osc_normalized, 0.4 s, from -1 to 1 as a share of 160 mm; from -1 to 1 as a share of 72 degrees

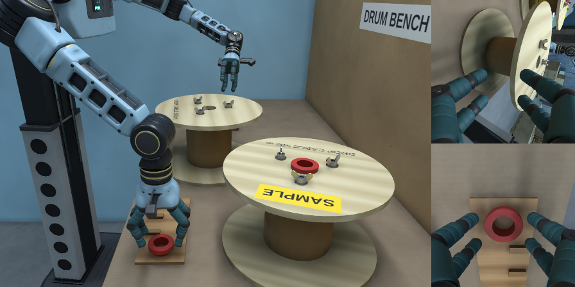R 405 -525 847, 0 0 -100, -99 -12 0, 57, tips 19 -37 131, 19 36 131, -19 37 131, -19 -36 131. L 498 147 1005, -5 -83 -56, -3 -56 83, 38, tips 19 27 131, 19 -27 131, -19 -27 131, -19 27 131. Base. Camera 571 -1084 1299, -9 91 -40, 100 10 0

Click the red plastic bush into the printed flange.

[-0.002, 0.000, -0.034, 0.000, 0.000, 0.000, -0.02, 0.000, 0.000, 0.000, 0.000, 0.000, 0.000, 0.000, 0.000, 0.000, 0.000, 0.000, 0.000, 0.000, 0.000, 0.000, 0.000, 0.000, 0.000, 0.32, 0.000, 0.000, 0.000, 0.000, 0.000, 0.000, 0.000, 0.000, 0.000, 0.000, 0.000, 0.000, 0.000, 0.000, 0.000]
